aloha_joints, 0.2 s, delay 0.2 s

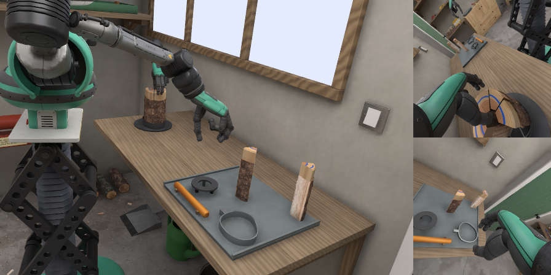R joints 5 119 -7 131 76 -46 60, 415 -324 297, 1 -2 -100, 99 -11 1, 42, tips 15 18 125, 24 75 126, 7 75 125, -10 40 66, -21 39 60. L joints 88 84 -96 75 130 -82 -98, 398 485 204, 4 0 -100, -14 99 0, 65, tips 15 -7 124, 24 -86 125, 6 -87 125, -10 -40 64, -21 -39 59. Torso joints 378. Base. Camera 131 -1126 643, 30 88 -38, 95 -28 11
[1.539, 1.468, -1.670, 1.309, 2.261, -1.436, -1.706, 0.68, 0.015, -0.007, 0.124, 0.024, -0.086, 0.125, 0.006, -0.087, 0.125, -0.010, -0.040, 0.064, -0.021, -0.039, 0.059, 0.093, 2.074, -0.118, 2.289, 1.334, -0.802, 1.043, 0.44, 0.015, 0.018, 0.125, 0.024, 0.075, 0.126, 0.007, 0.075, 0.125, -0.010, 0.040, 0.066, -0.021, 0.039, 0.060, 0.378, 0.000, 0.000, 0.000]

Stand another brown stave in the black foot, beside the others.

[1.590, 1.479, -1.605, 1.322, 2.230, -1.525, -1.633, 0.68, 0.015, -0.007, 0.124, 0.024, -0.087, 0.125, 0.006, -0.087, 0.125, -0.010, -0.040, 0.066, -0.021, -0.039, 0.059, 0.090, 2.075, -0.116, 2.289, 1.334, -0.803, 1.044, 0.44, 0.015, 0.018, 0.125, 0.024, 0.075, 0.126, 0.007, 0.075, 0.125, -0.010, 0.040, 0.065, -0.021, 0.039, 0.059, 0.378, 0.000, 0.000, 0.000]
